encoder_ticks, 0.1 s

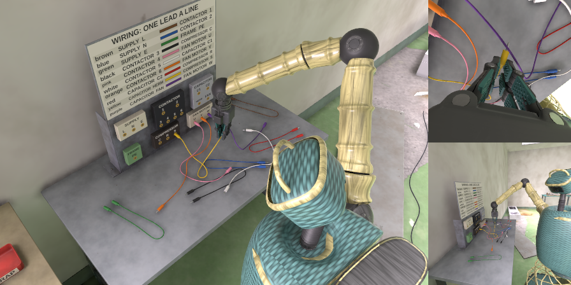R joints 148 30 27 113 -50 -58 109, 673 -223 106, 2 -3 -100, -92 -40 0, 10. Torso joints 457. Base. Camera -189 483 1193, 55 -42 -72, -61 -79 0
3734,2394,2352,3333,1479,1391,3288,10,457,0,0,2048

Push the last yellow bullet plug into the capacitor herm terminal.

3721,2436,2403,3314,1450,1336,3059,0,458,0,0,2048
